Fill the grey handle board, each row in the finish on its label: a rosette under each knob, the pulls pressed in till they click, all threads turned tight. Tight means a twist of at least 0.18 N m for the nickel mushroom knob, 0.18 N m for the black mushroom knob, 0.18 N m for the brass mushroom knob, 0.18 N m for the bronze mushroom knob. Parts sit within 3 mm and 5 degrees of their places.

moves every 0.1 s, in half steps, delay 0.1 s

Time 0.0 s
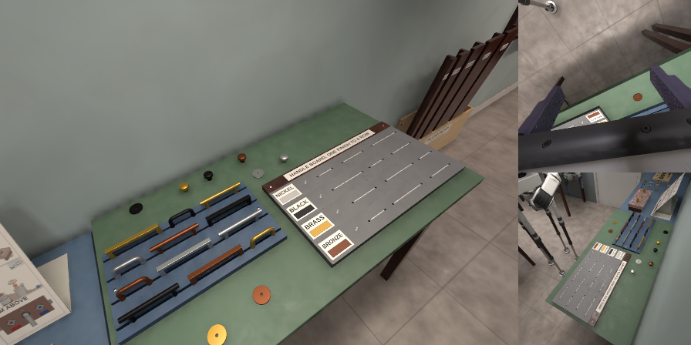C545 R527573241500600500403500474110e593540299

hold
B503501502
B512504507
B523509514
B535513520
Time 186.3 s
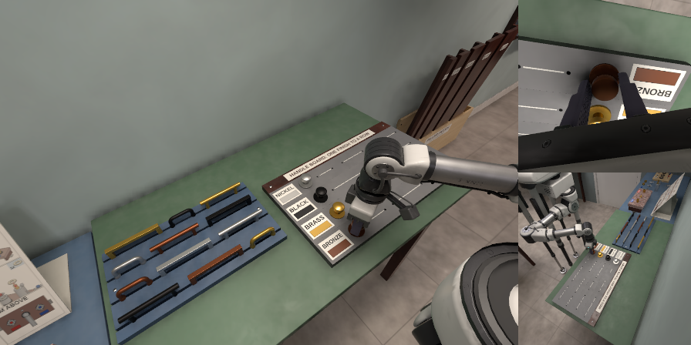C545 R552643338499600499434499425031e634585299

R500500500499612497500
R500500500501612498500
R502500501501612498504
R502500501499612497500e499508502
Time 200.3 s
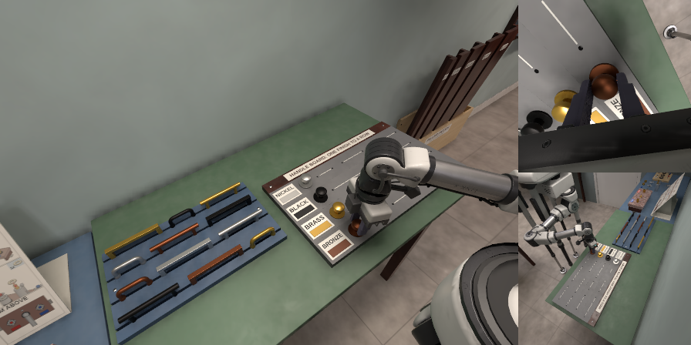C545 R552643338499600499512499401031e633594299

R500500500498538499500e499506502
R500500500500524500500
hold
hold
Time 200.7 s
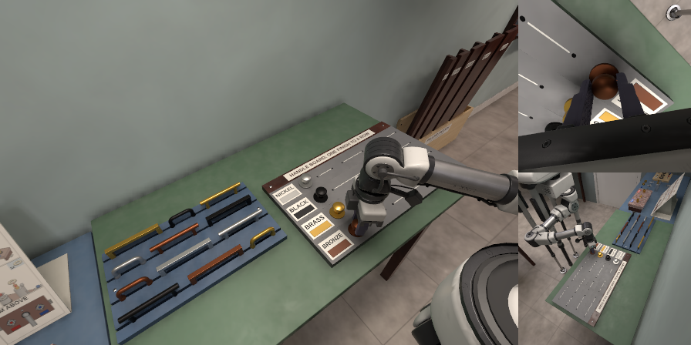C545 R552643338500600499488499401031e633595299

R500500500500502500512
hold
hold
hold
hold
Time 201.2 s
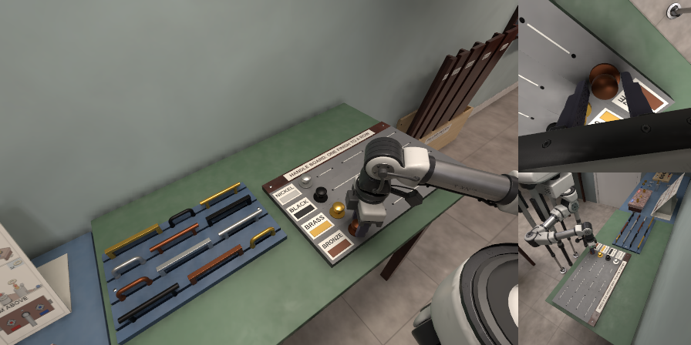C545 R552643338500600499487499401042e633595299

hold
R500490500
R500478500500498500488
R494466499500486500500e498462512
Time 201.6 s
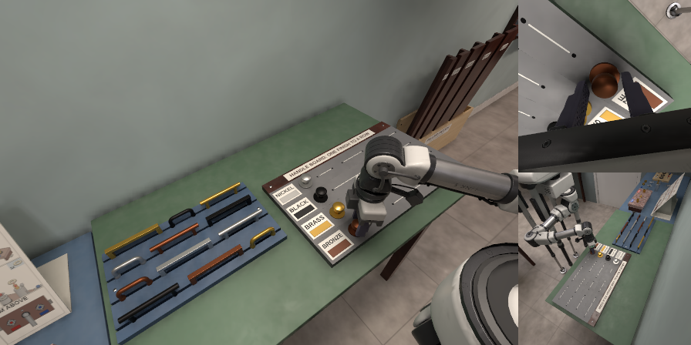C545 R552642338499600499487499401042e633595299

R484460496500470500500e496444520
R463462494500452500500e483452541
R444472491500440500500
R431484489502434501500
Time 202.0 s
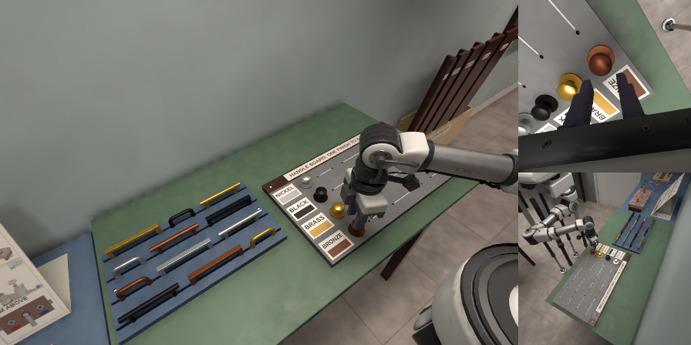C545 R546634337500600499514499401030e631586305

R429492489502432501500
R427496489500432500500
R427498489500434500500
R427500489499434502500e439506565
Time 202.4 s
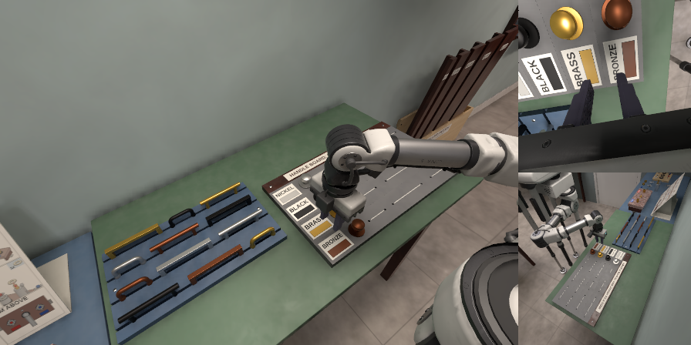C545 R530632335500600499561499421030e621583320

R427500489501432503500e432508559
R427500489502432501500e431504558
R427500489502434501500e426502554
R427502489500434500500
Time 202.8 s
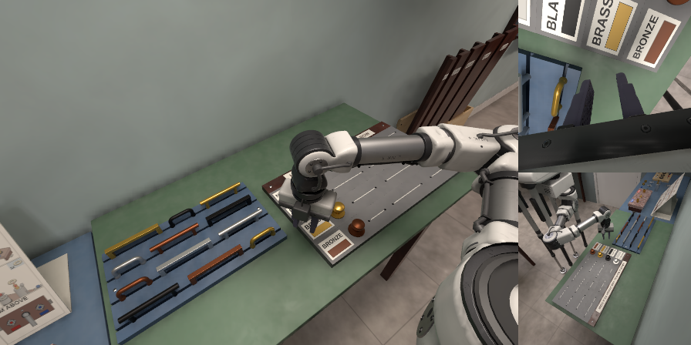C545 R514632333500600500592500461030e606583334

R426500490500434500500
R427502489500432500500
R427500489501432503500
R427500489501434503500
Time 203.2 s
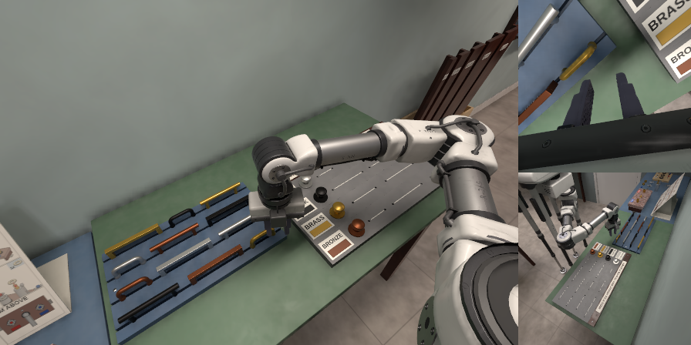C545 R498632331501600500599499511030e589583345

R427500489500434500500
R427500489500432500500
R427500489499432502500
R427498489501434503500e424506512
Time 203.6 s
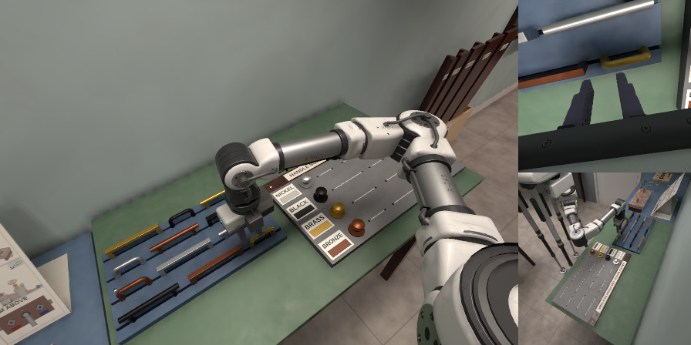C545 R482632328501600500582500558030e571583350

R427500489502434501500
R427500489500432500500
R427500489500432500500
R427500489501432503500
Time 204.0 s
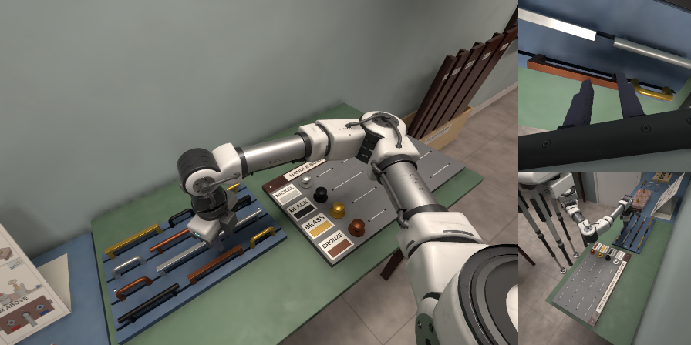C545 R466632326501600500543500590030e554583353

R427500489501432503500
R427502489500434500500
R429502489500434500500
R439504491501432503500
